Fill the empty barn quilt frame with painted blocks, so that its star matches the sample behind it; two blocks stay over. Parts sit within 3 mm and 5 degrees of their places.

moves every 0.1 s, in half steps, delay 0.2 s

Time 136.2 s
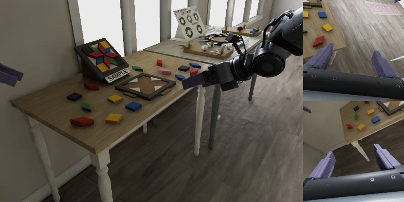C529 R532576415428550549567528569094e567500317 L397575426583554516532478408094e333463431

hold
B501499501
B504497505
B508493510
B512489515
B516486520
B520483525
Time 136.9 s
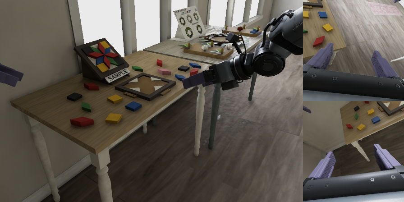C529 R534577417427550547565528571094e572500321 L398575426582554518534478409094e334463429

B524480529
B527477534
B531475538
B534472542
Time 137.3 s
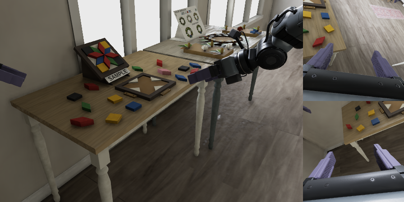C529 R539577427424550541559528576094e585500336 L403575425581554524542478412094e340463422

B538469546
B541467550
B544465553
B546463556
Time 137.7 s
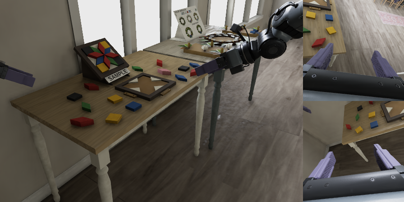C529 R545577444419550530548528583094e604500361 L411575423577554535553478418094e349463412

B548462559
B551460562
B553458564
B555457565
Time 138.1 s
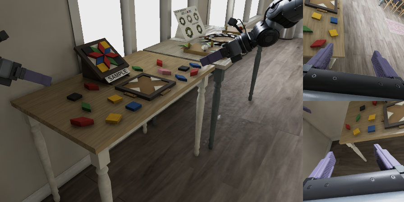C529 R550577468415550516533528590094e623500398 L421575424569554548567478429094e363463402

B556457567
B557456568
B557455569
B558455570
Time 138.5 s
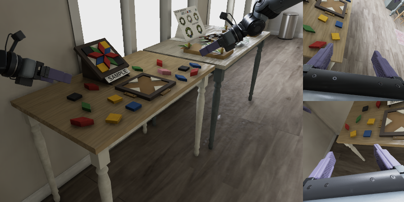C529 R550576496413550498514528595094e636500442 L433575427558554561580478444094e380463393

B558455570
B558455570
B557455569
B557455568
